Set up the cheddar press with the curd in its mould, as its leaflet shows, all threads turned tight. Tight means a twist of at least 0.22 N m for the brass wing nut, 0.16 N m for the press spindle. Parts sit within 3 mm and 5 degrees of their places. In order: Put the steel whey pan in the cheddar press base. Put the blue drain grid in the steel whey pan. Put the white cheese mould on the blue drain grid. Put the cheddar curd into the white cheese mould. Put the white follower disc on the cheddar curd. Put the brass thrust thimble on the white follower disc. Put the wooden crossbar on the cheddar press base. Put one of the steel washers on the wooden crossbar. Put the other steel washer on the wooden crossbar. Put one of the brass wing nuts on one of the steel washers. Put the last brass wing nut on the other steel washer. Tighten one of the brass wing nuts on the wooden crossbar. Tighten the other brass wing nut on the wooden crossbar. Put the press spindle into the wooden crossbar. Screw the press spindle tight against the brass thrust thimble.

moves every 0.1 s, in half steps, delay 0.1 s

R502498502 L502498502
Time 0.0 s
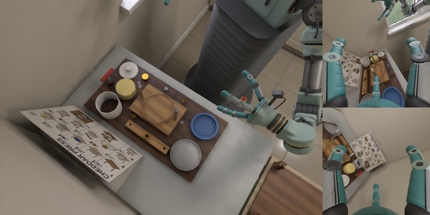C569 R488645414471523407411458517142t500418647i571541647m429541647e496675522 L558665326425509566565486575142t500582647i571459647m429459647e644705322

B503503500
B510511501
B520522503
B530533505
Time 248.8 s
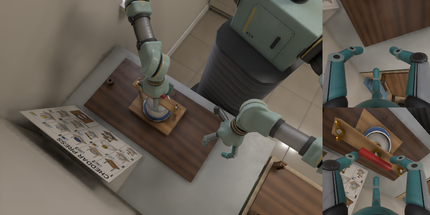C569 R497700338500600500588500452085t500443647i535527647m457525647e485626406 L554705292476596484545525585070t500543646i537479645m463478645e620625262

R496408524481508516500t500507500i508498499
R485390555476520518500t500507500i505498499
R474394588479532516500
R464418621483544511500
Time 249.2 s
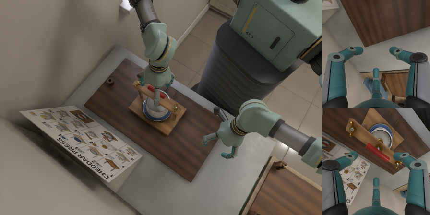C569 R496687341491599489587503451090t500445647i545527647m455526647e485618416 L553706292476596484545525586070t500543646i537479645m463478645e620625262

R456444639490550505500
R451472648494554501500e508500643
R451486648498556498500
R451496648500558498500
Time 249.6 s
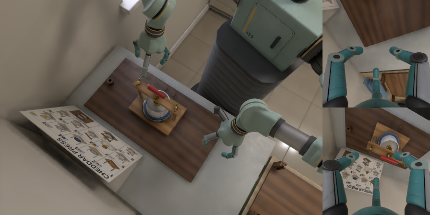C569 R489675364482597484569501428090t500447647i546527647m454526647e486614442 L554705293476596484545525585070t500543646i537479645m463478645e620625262

R451498648500558498500
R453504647498556498500
R454512643498554500500
R458528635498550502500
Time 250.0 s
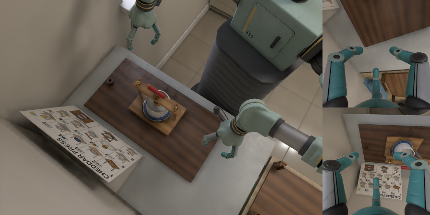C569 R479675390479597490540499409090t500447647i546527647m454526647e490620467 L553705292476596484545525585070t500543646i537479645m463478645e620625262

R461544623500546504500
R469564600499538506500
R478576570499528508500
R489572539499516508500
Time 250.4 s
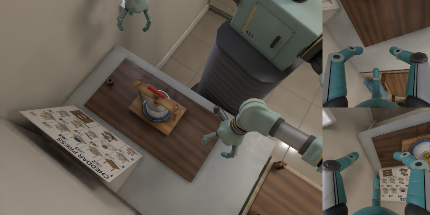C569 R472682412475597494513497401090t500447647i546527647m454526647e497632485 L553705293476596484545525585070t500543646i537479645m463478645e620625262

R499554516
R502528504500502504500
hold
hold
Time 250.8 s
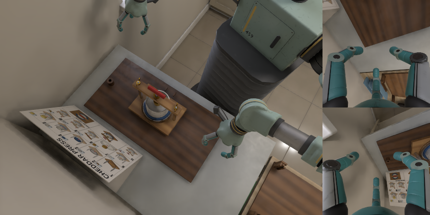C569 R470693418472596495506497400090t500447647i546527647m454526647e499639490 L553705293476596484545525585070t500543646i537479645m463478645e620625262

hold
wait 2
R504496498
hold
R504496498
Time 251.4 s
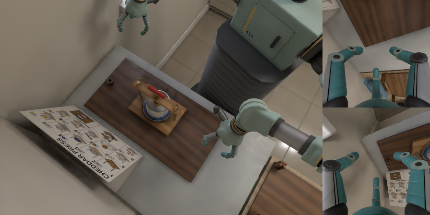C569 R470693418471596495506497400090t500447647i546527647m454526647e499640490 L553705293476596484545525585070t500543646i537479645m463478645e620625262

hold
hold
hold
hold
